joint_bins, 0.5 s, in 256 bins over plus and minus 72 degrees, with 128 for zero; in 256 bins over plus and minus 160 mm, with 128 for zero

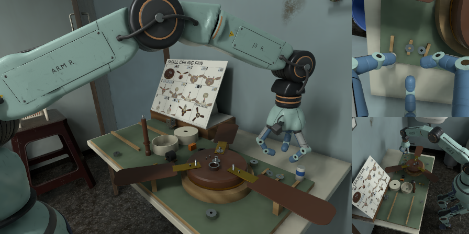R joints 36 54 54 6 65 -99, 517 -389 856, 0 1 -100, 50 87 1, 40, tips 0 -34 136, 22 13 133, -22 12 133. Torso joints 239. Base. Camera -80 -509 1198, 72 60 -35, 62 -78 -8

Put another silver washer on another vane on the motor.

127 133 127 127 124 139 57 128 126 130 126 127 127 130 128 127 128 128 128 128
